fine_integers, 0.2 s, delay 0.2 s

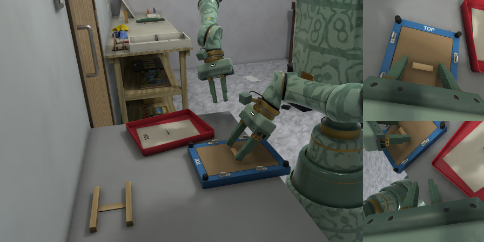R 395 -93 112, 2 50 -87, 88 -42 -23, 23. L 425 114 46, 62 -3 -79, -5 -100 0, 70. Base. Camera 716 830 506, -18 -88 -43, -97 23 -6
39529,-9334,11188,-23016,-13576,-3855,2326,42491,11394,4644,29539,-705,10204,6972,0,0,0

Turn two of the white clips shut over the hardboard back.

39528,-9334,11194,-23016,-13576,-3858,2326,42992,12070,7423,28205,3926,7585,5672,-1,1,0
